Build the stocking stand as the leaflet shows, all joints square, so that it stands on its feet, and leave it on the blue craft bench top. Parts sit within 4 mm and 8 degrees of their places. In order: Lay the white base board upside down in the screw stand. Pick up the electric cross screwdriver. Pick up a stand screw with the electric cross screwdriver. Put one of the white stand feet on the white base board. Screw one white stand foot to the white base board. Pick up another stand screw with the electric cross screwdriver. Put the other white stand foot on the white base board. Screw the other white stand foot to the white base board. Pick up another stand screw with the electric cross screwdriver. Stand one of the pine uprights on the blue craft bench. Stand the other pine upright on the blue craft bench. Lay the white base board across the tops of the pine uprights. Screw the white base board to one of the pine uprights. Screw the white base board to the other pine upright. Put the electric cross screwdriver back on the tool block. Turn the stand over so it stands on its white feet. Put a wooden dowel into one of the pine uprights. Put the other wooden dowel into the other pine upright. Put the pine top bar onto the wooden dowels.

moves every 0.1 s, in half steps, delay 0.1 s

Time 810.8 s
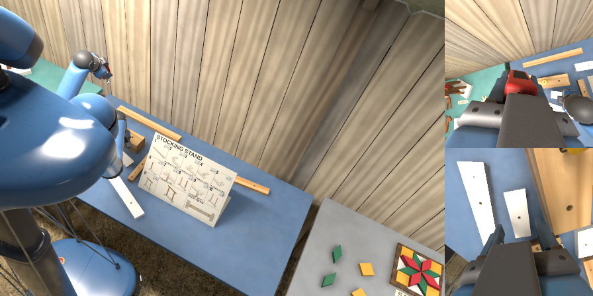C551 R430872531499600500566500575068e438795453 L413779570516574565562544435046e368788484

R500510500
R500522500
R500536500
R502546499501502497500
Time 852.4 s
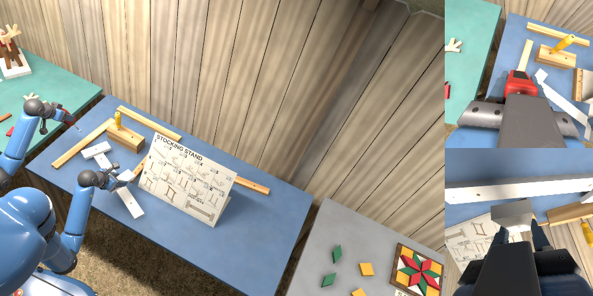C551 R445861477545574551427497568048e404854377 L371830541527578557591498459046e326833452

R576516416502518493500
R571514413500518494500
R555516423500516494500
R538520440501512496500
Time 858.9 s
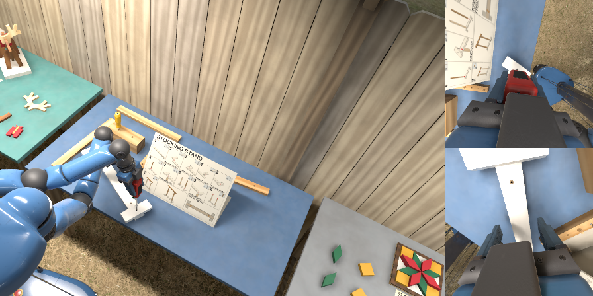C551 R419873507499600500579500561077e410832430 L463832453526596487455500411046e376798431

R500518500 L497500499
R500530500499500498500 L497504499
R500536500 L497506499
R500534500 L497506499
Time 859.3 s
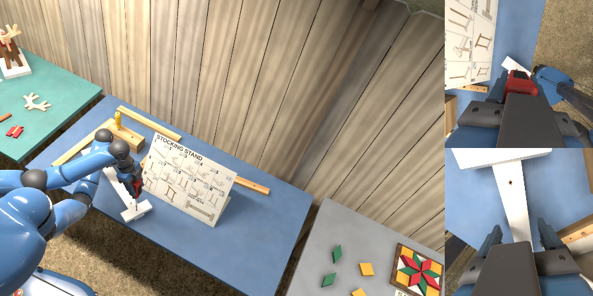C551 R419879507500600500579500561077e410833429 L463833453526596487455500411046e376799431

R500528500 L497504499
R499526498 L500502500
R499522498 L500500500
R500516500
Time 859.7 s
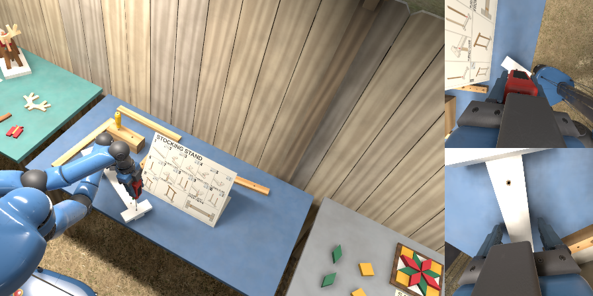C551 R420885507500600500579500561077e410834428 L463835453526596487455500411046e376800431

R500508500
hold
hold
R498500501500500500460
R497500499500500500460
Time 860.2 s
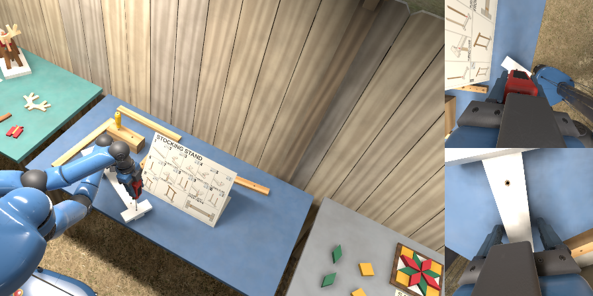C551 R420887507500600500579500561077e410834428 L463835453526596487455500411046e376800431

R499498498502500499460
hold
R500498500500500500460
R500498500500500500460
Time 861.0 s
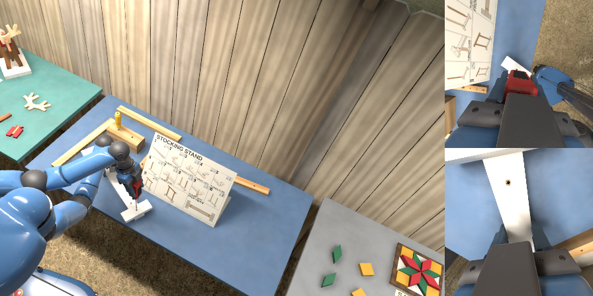C551 R420887507500600501579499561049e410834428 L463835453526596487455500411046e376800431

hold
hold
hold
L499500498
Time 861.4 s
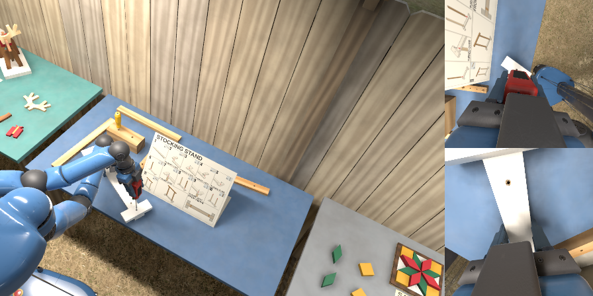C551 R420887507500600501579499561049e410834428 L463835453526596487455500411046e376800431

hold
L497504499
L498506501
L500508500
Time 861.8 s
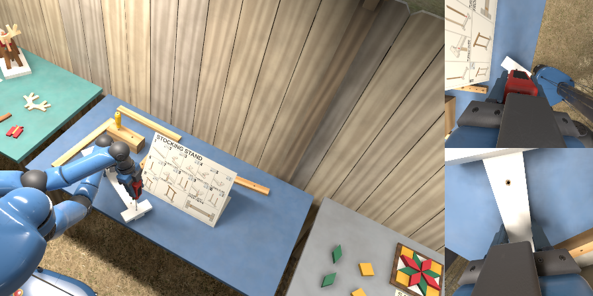C551 R420887507500600501579499561049e410834428 L462836453526596487455500411046e376800431

L503506501
hold
L503496501
hold
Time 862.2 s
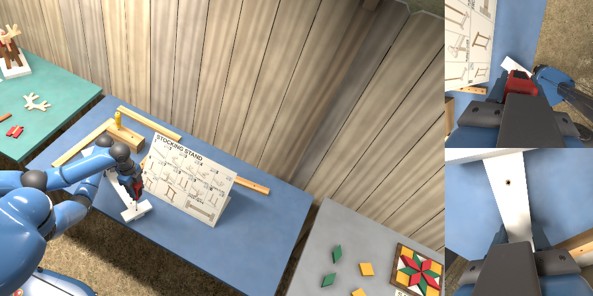C551 R420887507500600501579499561049e410834428 L463837453526596487455500411046e376800431

hold
hold
L501496502
hold
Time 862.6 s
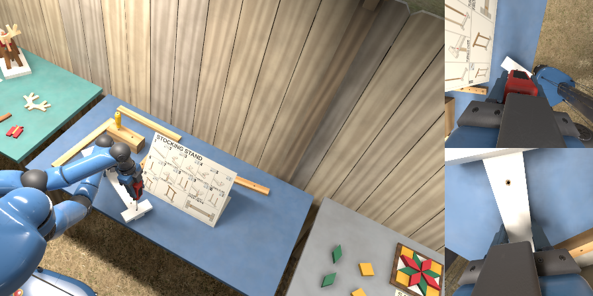C551 R420887507500600501579499561049e410834428 L463837453526596487455500411046e376799431

hold
L498498501
hold
hold
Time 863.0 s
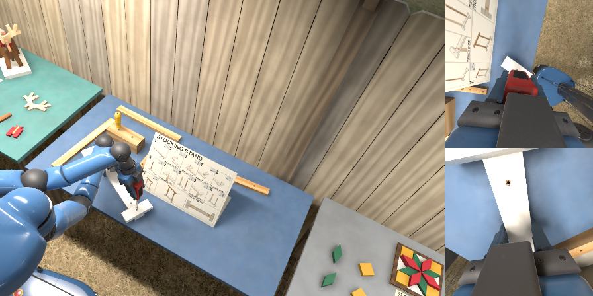C551 R420887507500600501579499561049e410834428 L463837454526596487455500411046e376799431

hold
hold
L499498496
L497500497
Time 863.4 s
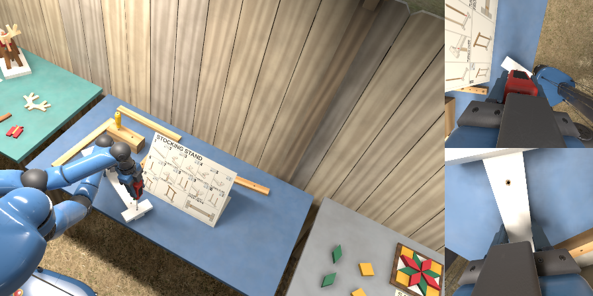C551 R420887507500600501579499561049e410834428 L463837454526596487455500411046e376799431

L497502497
L497502497
hold
hold
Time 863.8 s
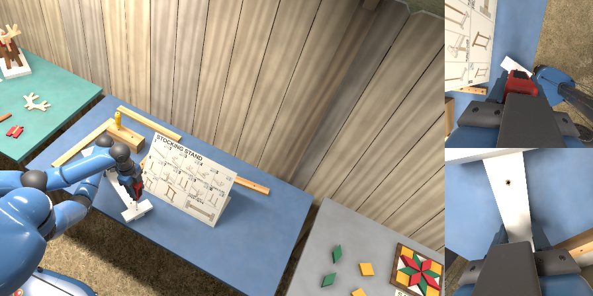C551 R420887507500600501579499561049e410834428 L463838453526596487455500411046e375800431

hold
L499502498
L497508499
L497512499
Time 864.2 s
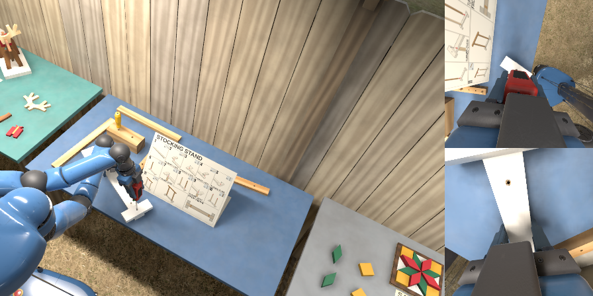C551 R420887507500600501579499561049e410834428 L463838453527596487455501411046e375801431

L497518499
L497520499
L496520499
L496522499
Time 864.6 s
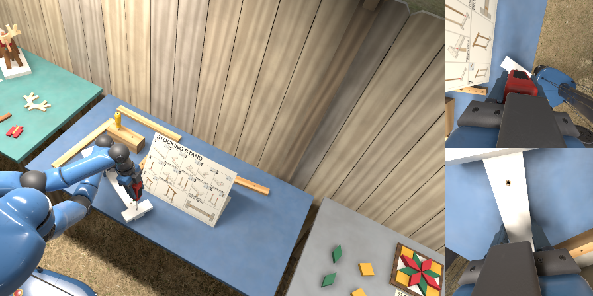C551 R419887507500600501579499561049e410834428 L463838453528595488455501411046e375801431

hold
L495522498
hold
hold
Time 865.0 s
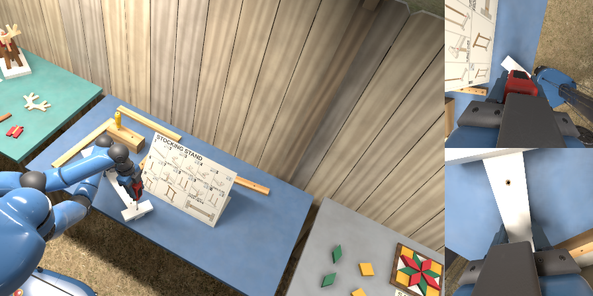C551 R419887507500600501579499561049e410834428 L463838453528595488455502411046e375802431

hold
hold
hold
hold
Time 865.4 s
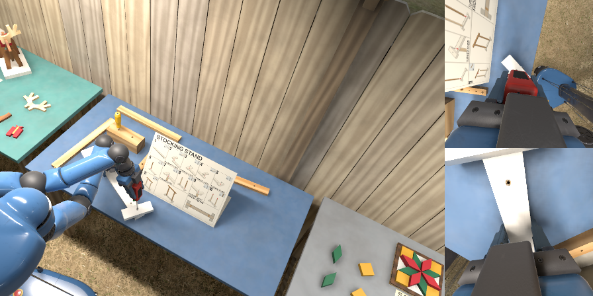C551 R419887507500600501579499562049e410834428 L463838453528595487455501411046e375802431

hold
hold
hold
L496520501
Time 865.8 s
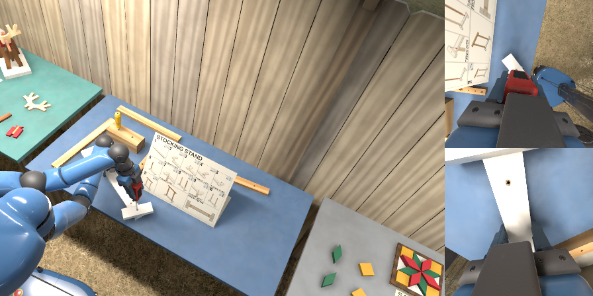C551 R419887507500600501579499562049e410834428 L463838453527595487455501411046e375801431

L498512501
L498502501
L498500501
L499498503
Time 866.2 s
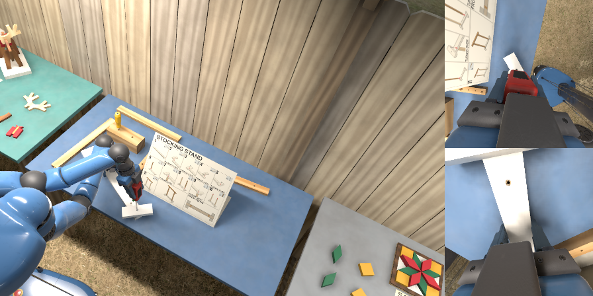C551 R420887507500600501579499561049e410834428 L463838453527595487455501411046e375801431

L497496503
L496494501
L498494501
hold
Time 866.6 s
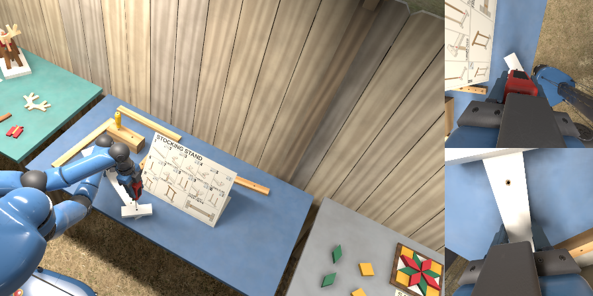C551 R420887507500600501579499561049e410834428 L462838453526596487455500411046e375801431

hold
hold
hold
R497498499500500500528
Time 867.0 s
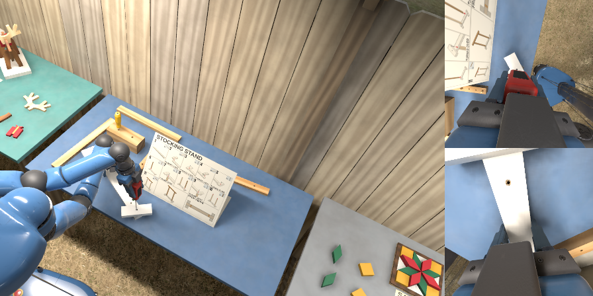C551 R420887507500600501579499561049e410834428 L462838454526596487455500411046e375801431

hold
hold
hold
hold
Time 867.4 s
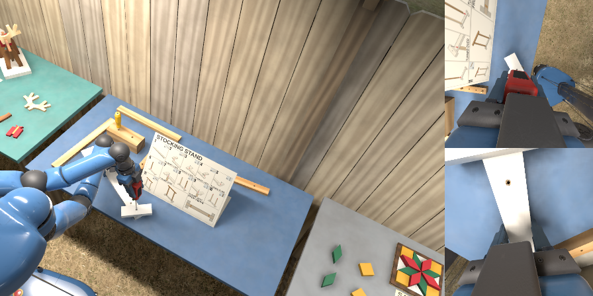C551 R419887507500600501579499561056e410834428 L462838453526596487455500411046e375801431

hold
R500500500
hold
R500496500 L499494498
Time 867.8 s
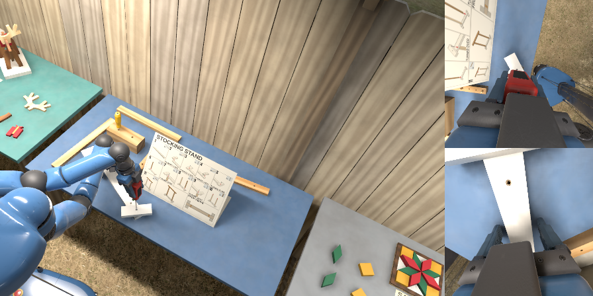C551 R419887507500600500579500561077e410834428 L462838453526596487455500411046e375801431

R499490498 L501490497
R499478498 L501480497
R499464498 L501468497
R500454500 L501460497
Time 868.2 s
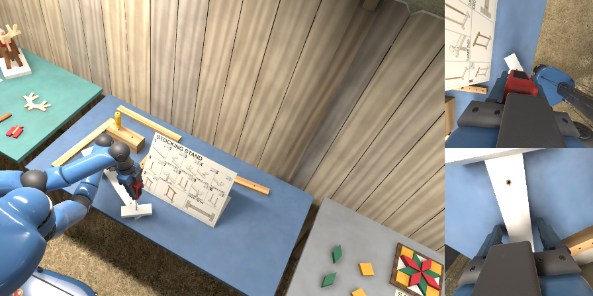C551 R420883507500600501579500561077e410834428 L463835453526596487455500411046e376799431

R500452500 L499458498
R500460500 L498464501
R499472498 L498474501
R498484501 L500486500
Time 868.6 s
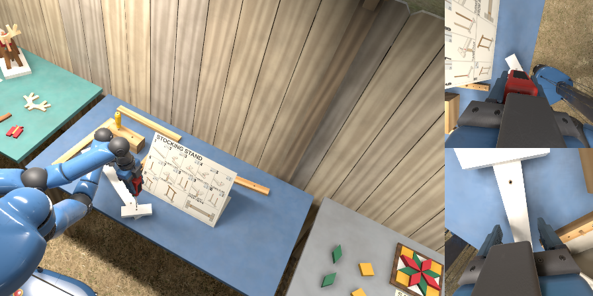C551 R420874507500600501579499561077e410833430 L463827453526596487455500411046e377796432

hold
hold
R499500498
hold
L494494508499498503500
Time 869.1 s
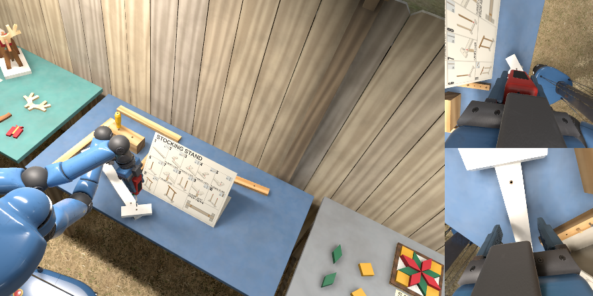C551 R419873507500600500579500561077e410832430 L463826453526596487455500411046e377796432

L489490523497496503500
L481478547498492505500
L470466577496486508500
L465456598496480506500
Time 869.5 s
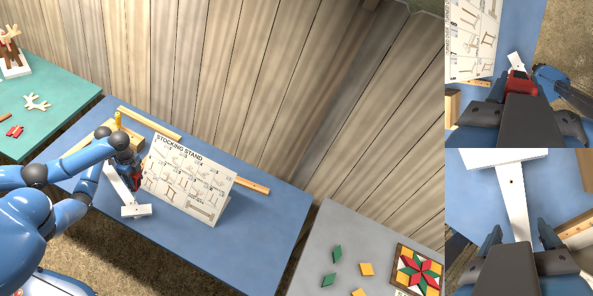C551 R420873507500600501579500561077e410832430 L460824461523596487460497409046e377790438

L463450605498478501500
L464446606503476497500
L467444605506476494500
L470444606511476490500
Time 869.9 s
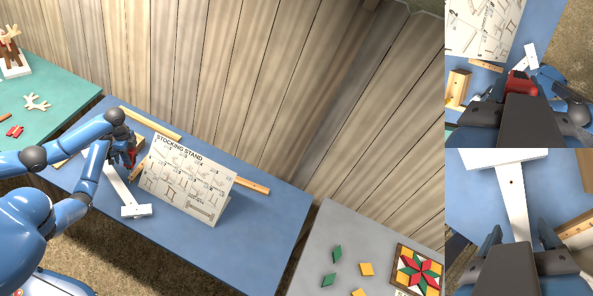C551 R419873508500600500579500561077e410832430 L452813484526596490476497403046e373780449

L471442608515476484500
L469446609519478481500
L466448612520480478500
R506498498501504497500 L457454611521480476500
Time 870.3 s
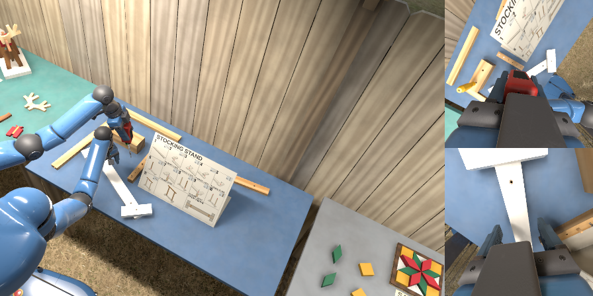C551 R419873507500600500579500561077e410832430 L446801508538592507494510401046e366779458

R516496497502510495500 L447460608524482472500
R528496490507522489500 L438472599527484474500
R543494483513536483500 L427482588525486476500
R548494474517546481500 L432490567521490482500
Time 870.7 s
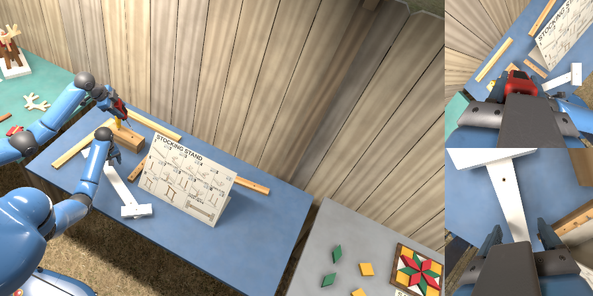C551 R424872506507600504586492551077e410835426 L433794532553580529510528404046e355791465

R544494467521550482500 L451496541515496488500
R537494461526550482500 L473498518509498495500
R529494458526550484500 L489498504
R522492456527550486500
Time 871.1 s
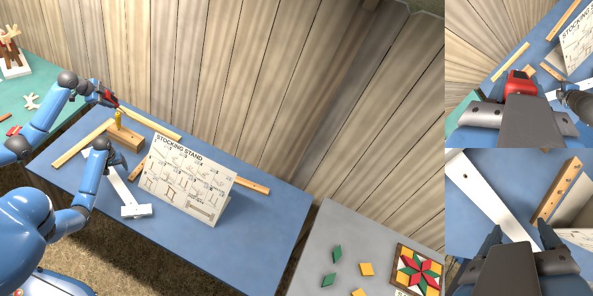C551 R433871499524596515596475512077e409843414 L424794540558572538516536408046e350797466

R519492451529548487500
R517490447533548490500
R516488443533548492500
R515486441534548494500
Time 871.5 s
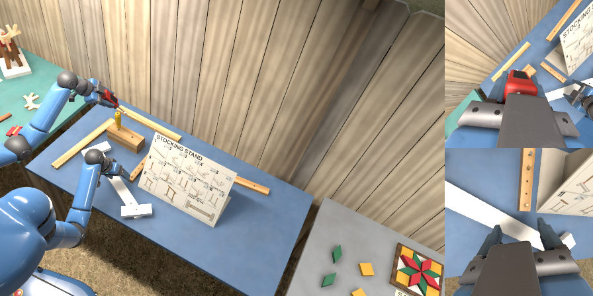C551 R438869488539589526590469470077e406850398 L424794540557573538516536408046e350797466

R517484441535546496500
R523482439535546498500
R528484435533548499500
R537486436532550499500
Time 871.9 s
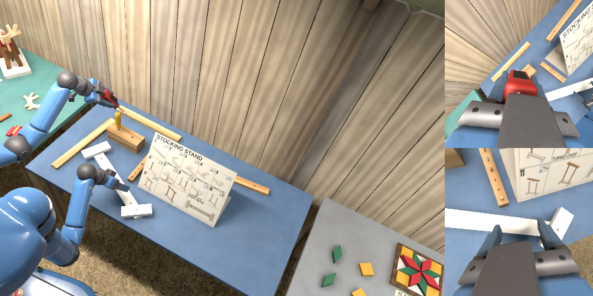C551 R442866475551580532572481433077e404854382 L424794540557573538516536408046e350797466

R546488437529552498500
R555494440525552498500
R566502440518552496500
R561506451511544496500
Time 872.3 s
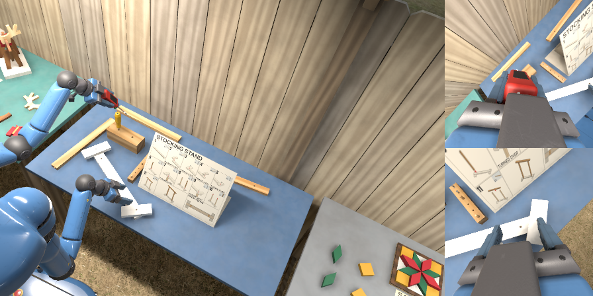C551 R453864461564573525540497408077e403854374 L424794540557573538516536408046e350797466

R545506467506532498500
R527504482501518497500
hold
hold
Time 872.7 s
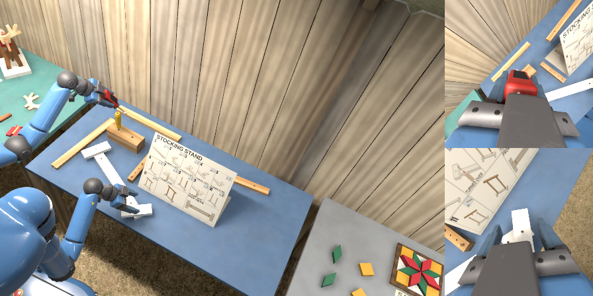C551 R462865455569571514520500402077e404854375 L424794540557573538516536408046e350797466

R497498499500500500500
hold
R500504500
R500516500
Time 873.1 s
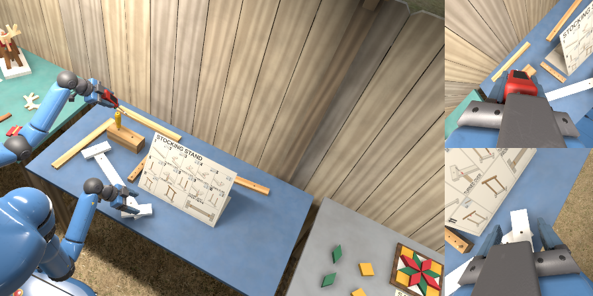C551 R462866455569571514520500402077e404854375 L424794540557573538516536408046e350797466

R499530498
R499542498500502500500
R499544498
R499540498
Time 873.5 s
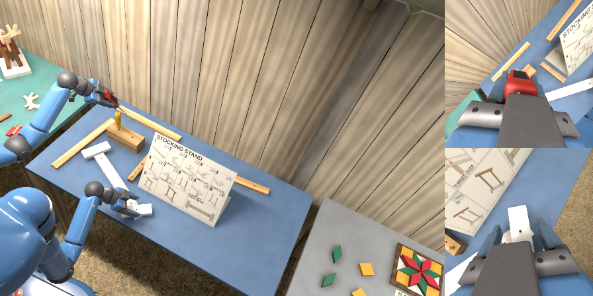C551 R462874454570571513519499402077e403854372 L424794540557573538516536408046e350797466

R499530498
R499518498
R500510500
hold
